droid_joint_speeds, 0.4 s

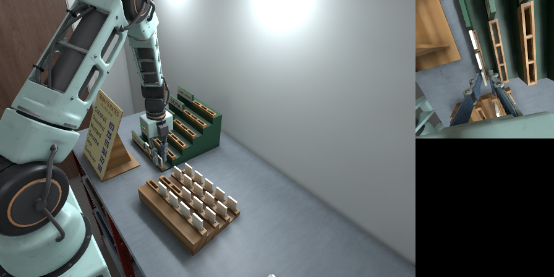R joints -22 43 18 108 -23 32 -35, 406 281 904, 0 0 -100, 100 1 0, 22. Torso joints 449. Base. Camera 84 -370 1511, 52 62 -58, 78 -62 5

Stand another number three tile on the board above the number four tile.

[0.16, -0.27, 0.13, 0.09, 0.09, 0.18, -0.13, 0.84, 0.000, 0.000, 0.000, 0.000]
